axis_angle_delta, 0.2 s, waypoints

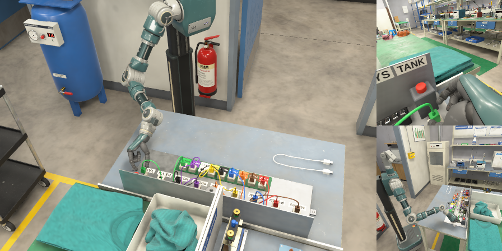R 535 -568 868, 69 -17 -71, -16 -98 8, 17, tips 15 24 125, 15 70 125, 7 43 74, -10 40 66, -21 39 60. Base. Camera 1504 -864 2003, -64 35 -68, 53 85 -5

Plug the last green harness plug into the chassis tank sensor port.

position: 0.2 0.2 0.3; rotation: 0.09 0.00 -1.00 18.6; gripper: 1.7; thumb: 0.0 0.0 0.0; index: 0.0 0.0 0.0; middle: 0.0 0.0 -0.1; little: -0.1 0.0 0.0
base: 0.0 0.0 0.0
